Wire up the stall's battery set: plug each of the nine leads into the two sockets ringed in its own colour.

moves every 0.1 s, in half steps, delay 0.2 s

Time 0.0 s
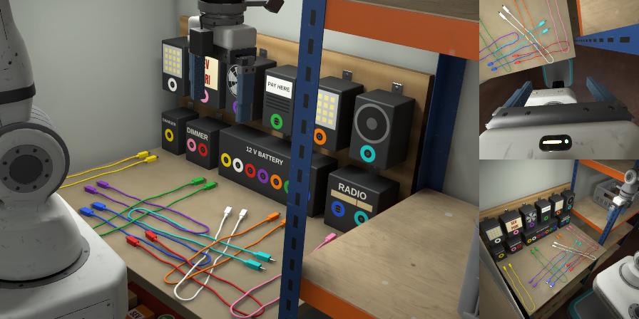C523 R498573475500600500559500419110e420481436

hold
B501500506
B504500521
B508500541
R500500503 B510500556
B510500561
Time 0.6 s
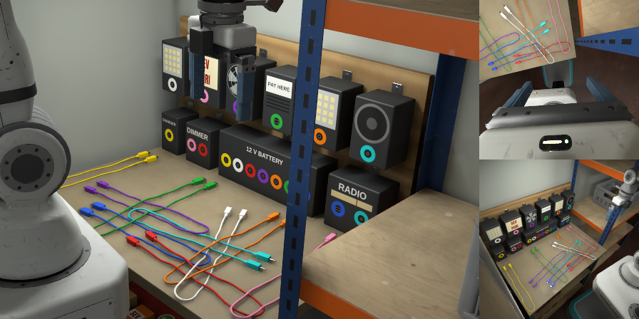C523 R498573477500600501560500420110e421481436

B507500554
R498500499 B504500537
hold
hold
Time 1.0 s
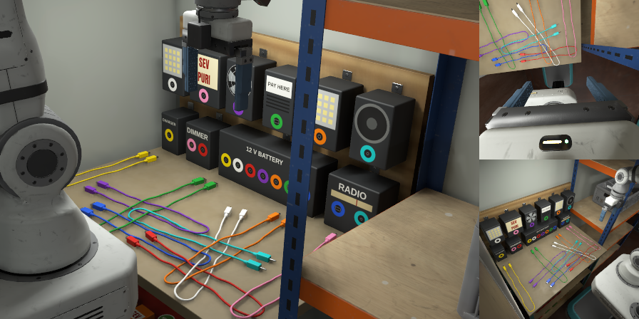C523 R496573487500600500569500427110e423481439

R501500498
hold
hold
hold
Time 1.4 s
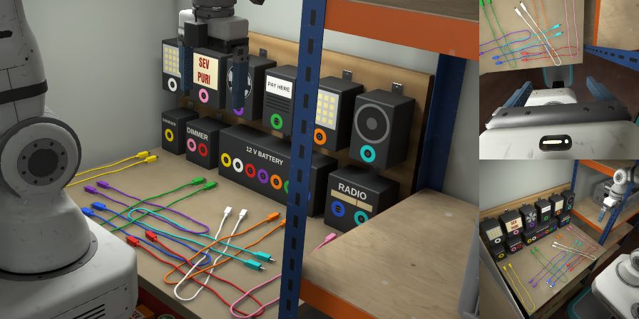C523 R495573488500600501570500429110e423481439

hold
B500500500
R500506500
R500514500e500514500
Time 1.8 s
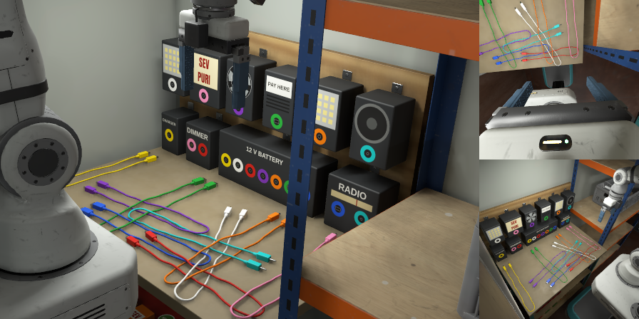C523 R495573488500600501570500429110e423481439

R500524500e500528500
R500534500e498540499
R500542500e500542500
R500550500e502544501
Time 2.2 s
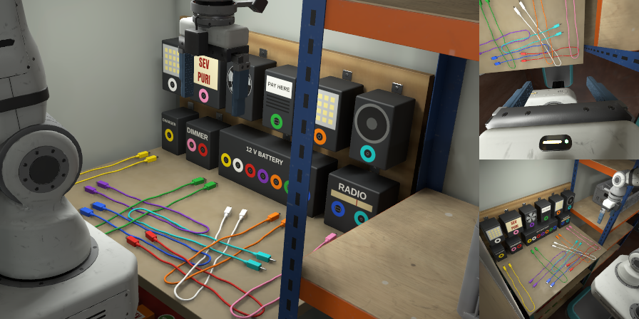C523 R495577489500600500570500429110e424483439

R500554500e503544502
R500550500e502544501
R500544500e500544500
R500542500e500544500
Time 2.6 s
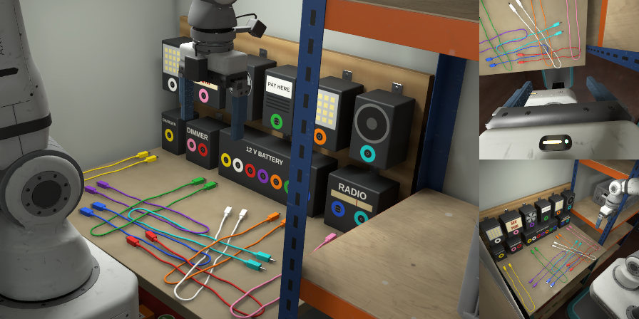C523 R495588489500600500570500429110e424492439

R500544500e500544500
R500544500e500544500
R500542500e500544500
R500542500e500544500
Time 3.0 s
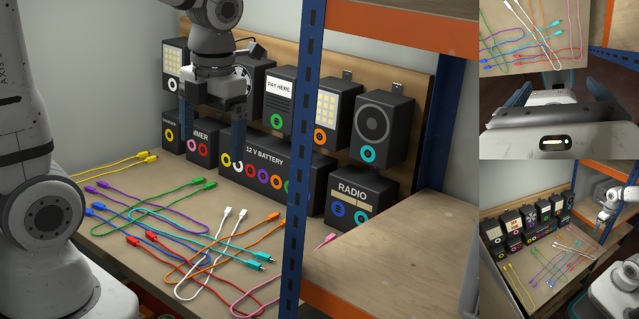C523 R495597489500600501570500429110e424501439

R500542500e500544500
R500544500e500544500
R500542500e500544500
R500544500e500544500
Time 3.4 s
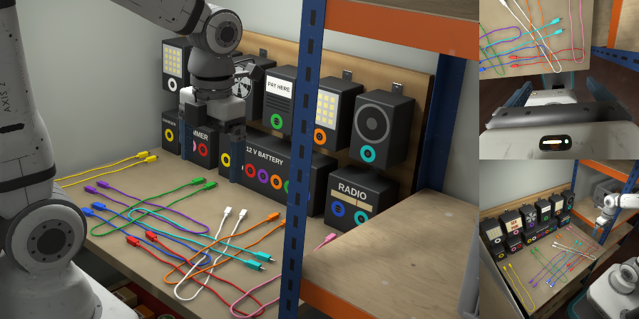C523 R495606489500600500570500429110e424510439

R500544500e500544500
R500544500e500544500
R500544500e500544500
R500542500e500544500
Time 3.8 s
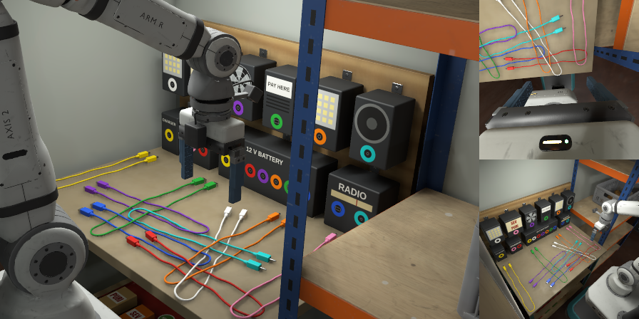C523 R495615489500600501570500429110e424519439

R500542500e500544500
R500542500e498544499
R500544500e500544500
R500542500e500544500
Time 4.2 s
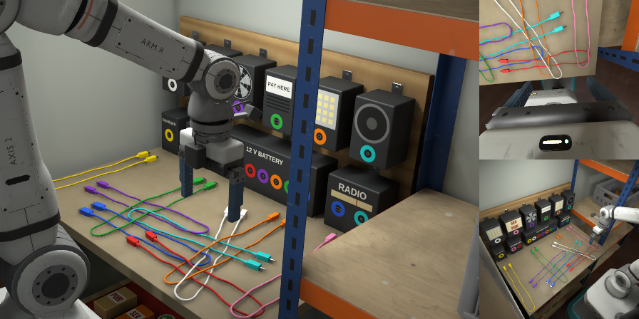C523 R495624489500600500570500429110e424528439

R500540500e498544499
R500536500e497544498
R500528500e495540496
R500516500e497526498
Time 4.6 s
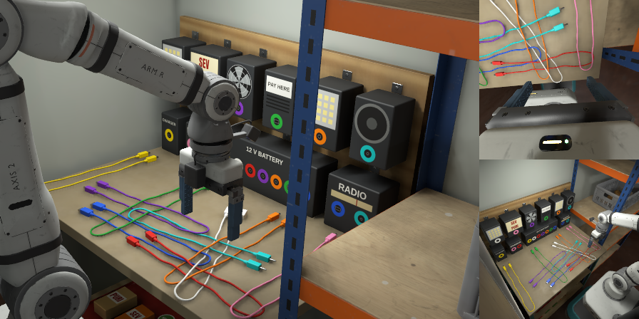C523 R495633489500600500570500429110e424537439

hold
hold
R499500504501500498492
R498490526506500495500
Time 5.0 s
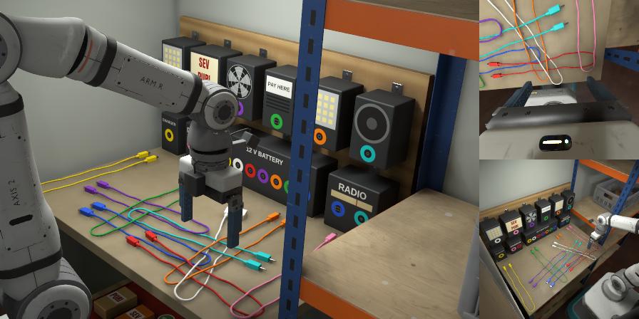C523 R495635489500600501570500429110e423543439

R495476554512500487481
R492462584520500480500
R489452604525498474481
R488444619529498472500
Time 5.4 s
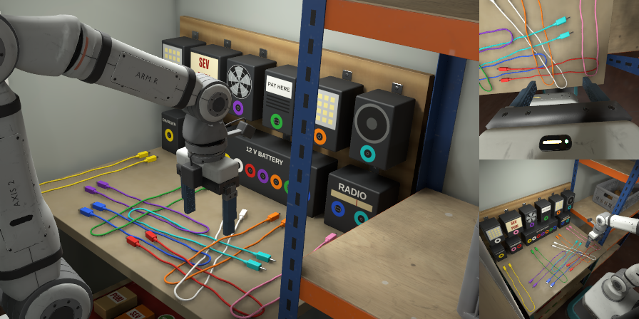C523 R494632496507600506570500429089e422543437

R489440624530498470480
R489440627530500470500
R486438628530498470480
R486438628533498470500
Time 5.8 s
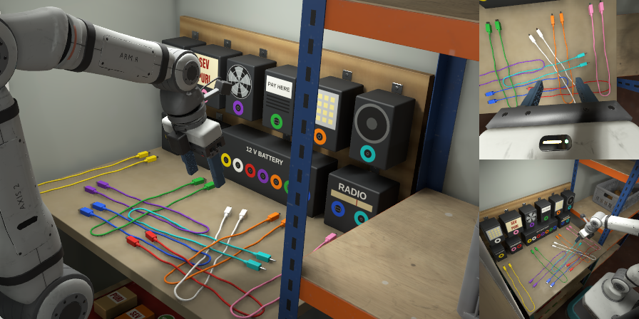C523 R492621520526593525571499429061e423544432

R486436625533498470481
R487438620532498471500
R487442613528498473489
R490454590523498480500
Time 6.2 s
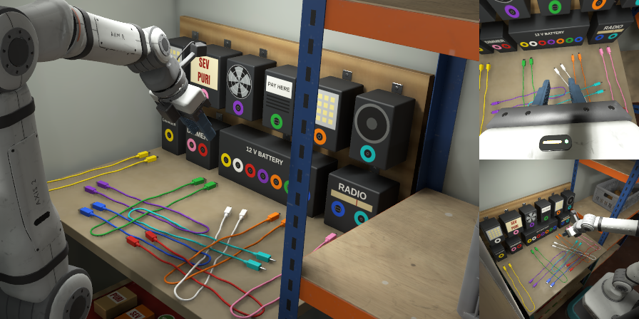C523 R488608545544578544571500429033e429543434

R492466564516498485500
R497482533509500492500
hold
R502500501501500498500
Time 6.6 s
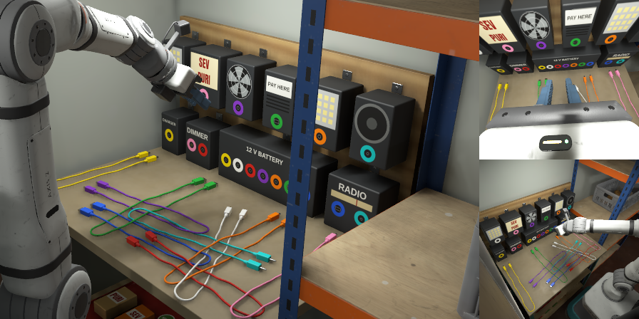C523 R486599562553565554572500430026e433542441

hold
hold
R508524499496492505500
R517548498491482508500
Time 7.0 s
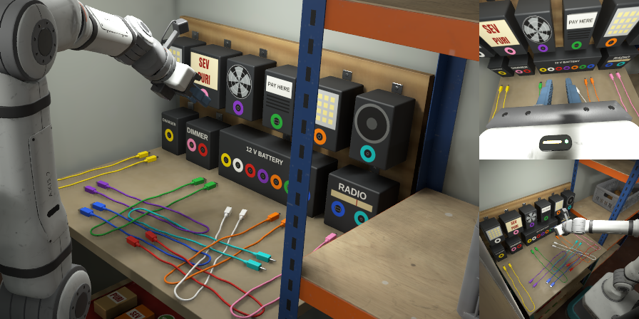C523 R486599562554564555571500430026e433542442

R527574498487472510500
R530586497483466512500
R534592495483464512500
R535592494482464511500
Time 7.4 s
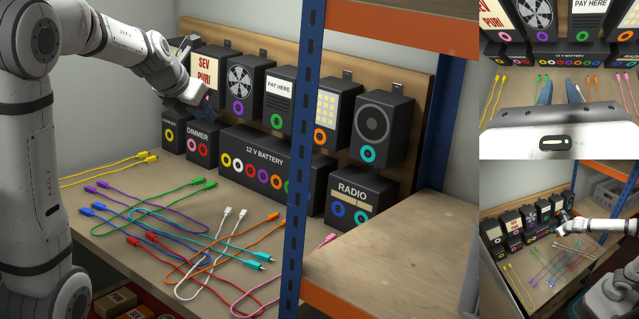C523 R490610562542571557581500441026e434542444

R533594493480464510500
R532602494480464510500
R531606496482466507500
R525604494485472504500
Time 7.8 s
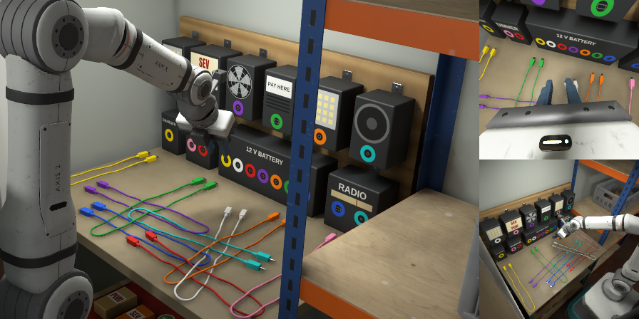C523 R497629561522581554593500463026e439543455

R515592494489480502500
R507574498494490501500
R503552500
R500526500
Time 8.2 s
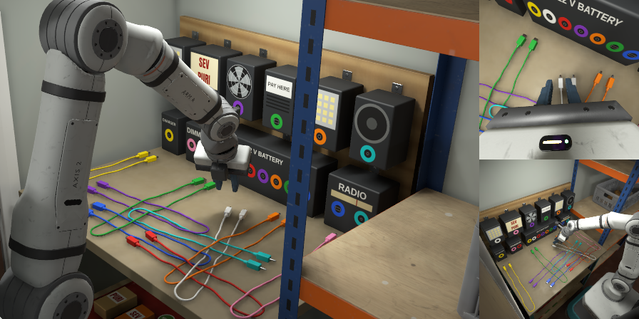C523 R502650560510586549598500479026e450546468

hold
hold
hold
R500500500
R500504500
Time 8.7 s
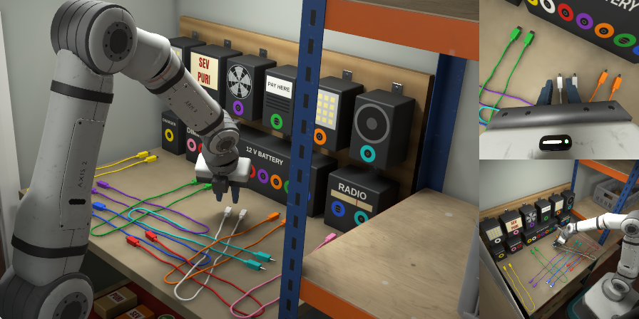C523 R502655560510587549598500480026e453547472

R500508500500502500500
R500512500
R500512500500504500500
R502512501
R502510501500504500500
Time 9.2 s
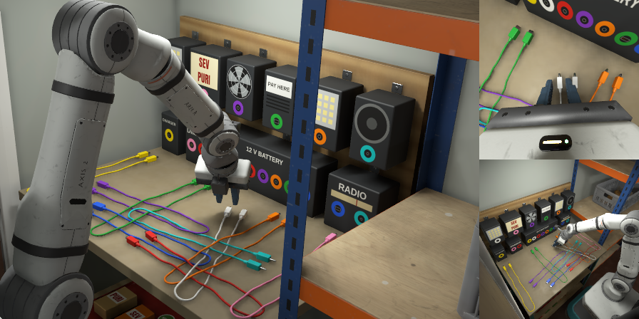C523 R502656560511587549598500479026e453547472

R502510501
R500510500500502500500
R500510500
R500510500
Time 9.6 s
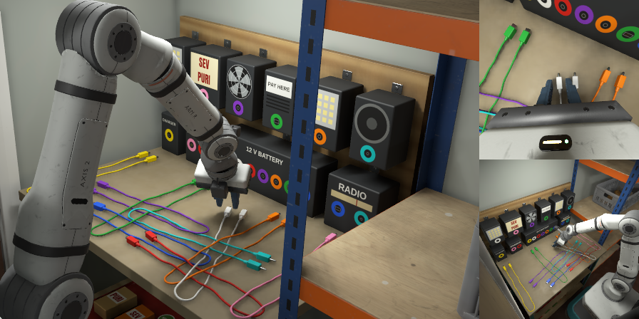C523 R502659560512587549597500477026e454548474

R500512500
R500512500
R500510500
R500506500
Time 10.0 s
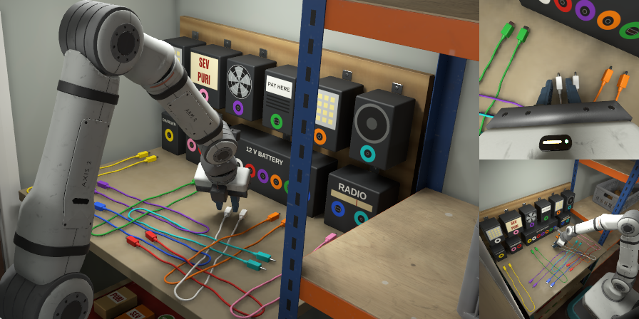C523 R502661560512586549597500476026e455548475

R500506500
R501506498
R501508498
R500508500
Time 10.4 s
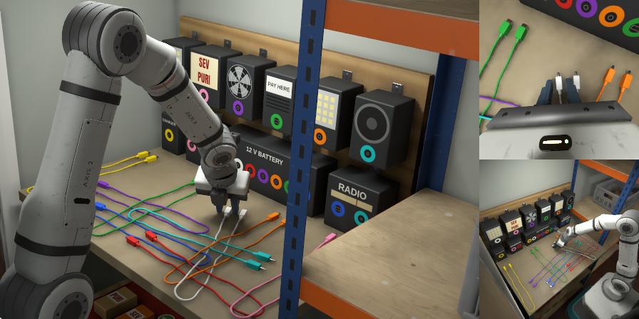C523 R503663560512587549597500476026e456549476

R500506500
R500500500
hold
hold
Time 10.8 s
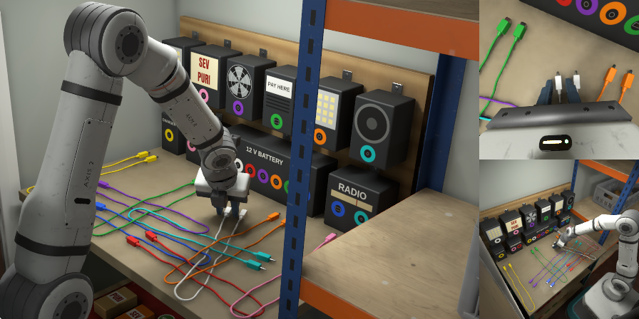C523 R503663560512586549597500476026e456549476

hold
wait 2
R500500500500500500474
hold
hold
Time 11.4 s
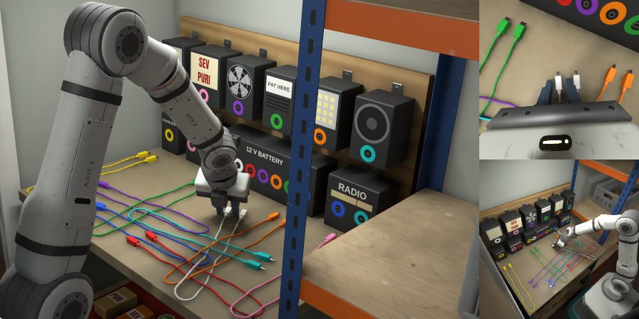C523 R503663560512587549597500476026e456549476

R500500500
hold
R500490500
R500476500
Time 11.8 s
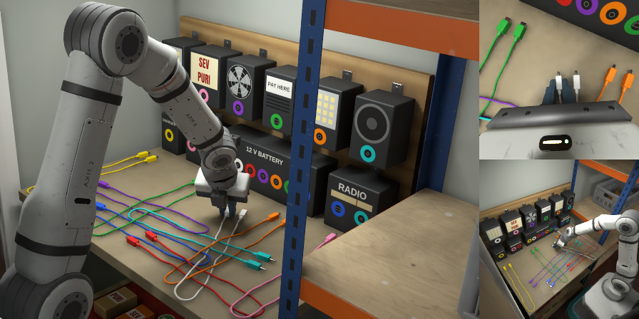C523 R503663560512587549597500476012e456549476

R500458500
R500448500
R500454500
R500470500
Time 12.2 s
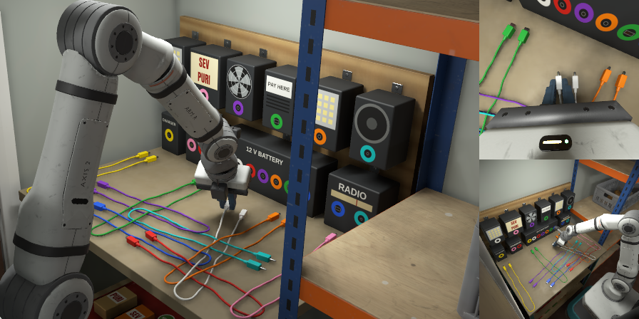C523 R503658560512587549597500476012e454548474

R500488500
R500496500
hold
hold
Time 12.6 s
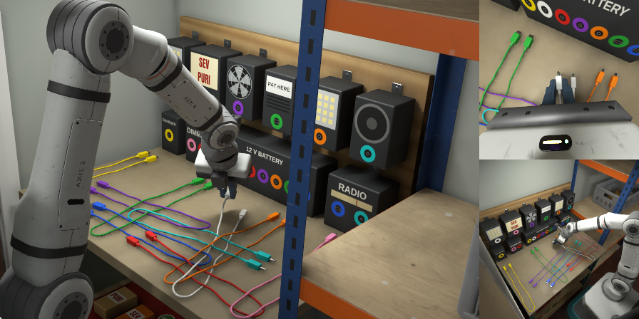C523 R503652560512587549597500476012e452547471

R498474513500502500500
R494450528500508500500
R489444552497520500500
R486454572497534500500
R485470589497546500500
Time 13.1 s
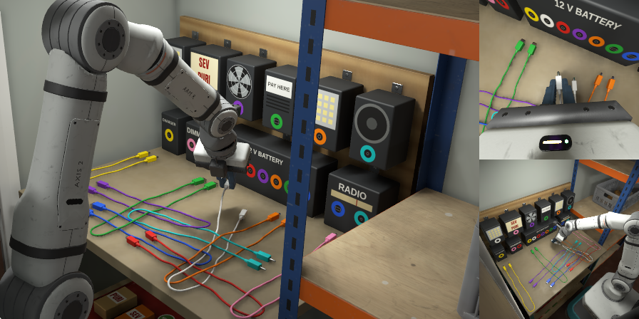C523 R502646564514587548596500472012e450546470

R483486592499554502500
R487504590499552502500
R498526579500542503500
R510544563500528503500
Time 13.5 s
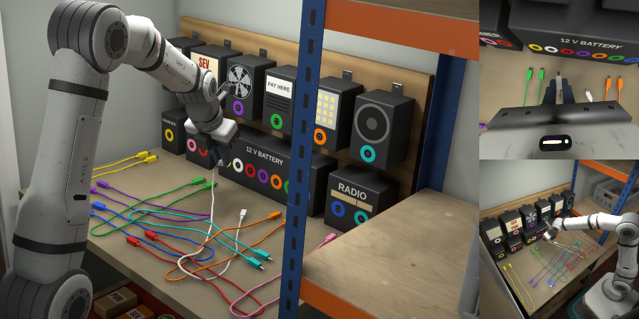C523 R498641581527588539582500443012e449549479

R517550540500514503500
R515542524500506500500
R508522509
hold
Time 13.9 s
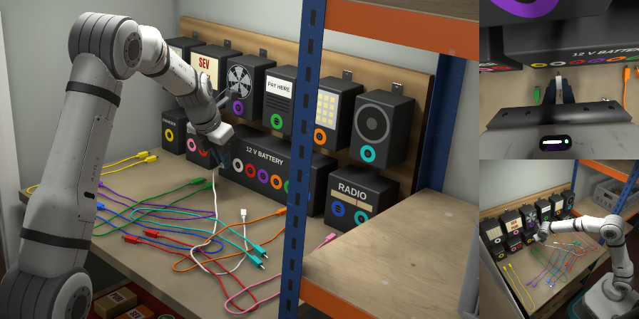C523 R500650593532589533571501430012e452556494

hold
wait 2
R505502504
R508502509
R512502511
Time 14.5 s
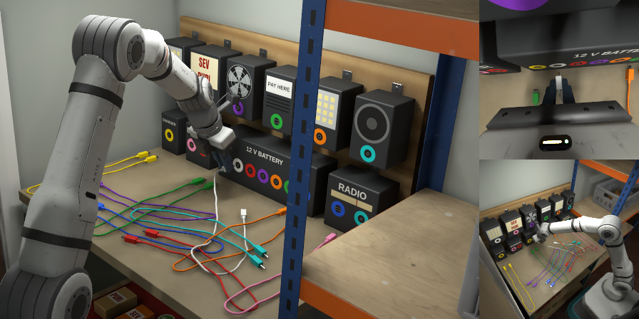C523 R501651594532589533571500430012e453557496

R508500509
R508500509
R510500510
R512500511
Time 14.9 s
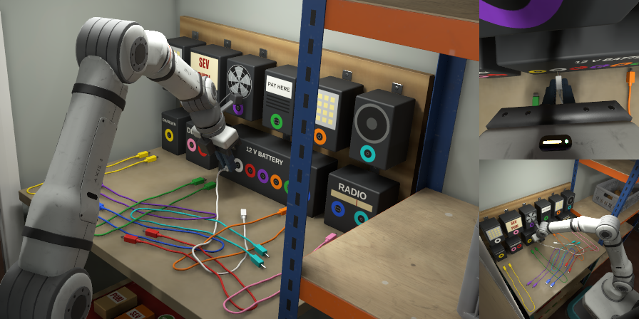C523 R503652596532589533571500430012e454558498

R513498512
R515498514
R516500515
R516500515504500498500
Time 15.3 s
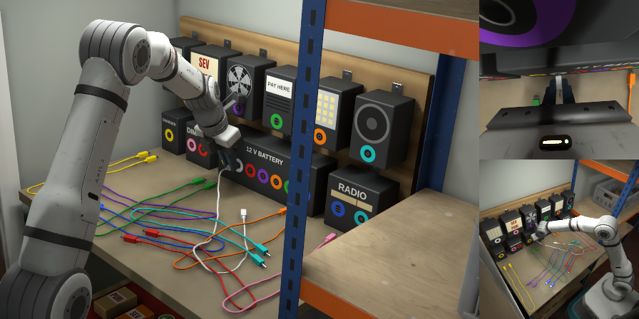C523 R504652597532589532571500430012e455560500

hold
hold
R505498504
R498500499504500498514
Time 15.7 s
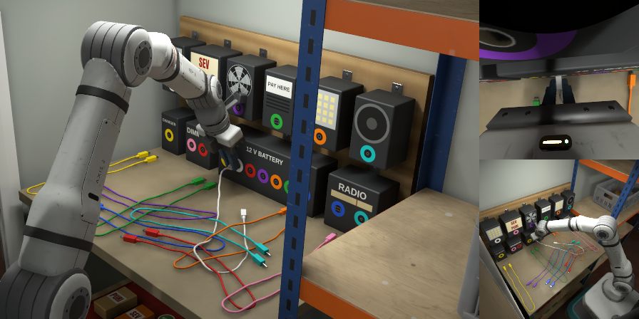C523 R505652598531589532571500430012e456561500

hold
R498498496
R500498497
R498494496
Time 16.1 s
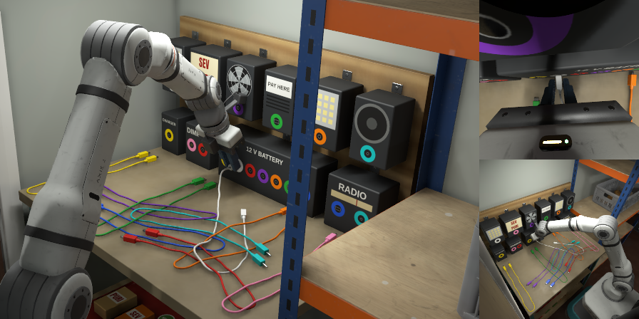C523 R504652598532589533571501430020e455560500

R488474489
R479452474
R485446444501502498500
R503458417501504498500
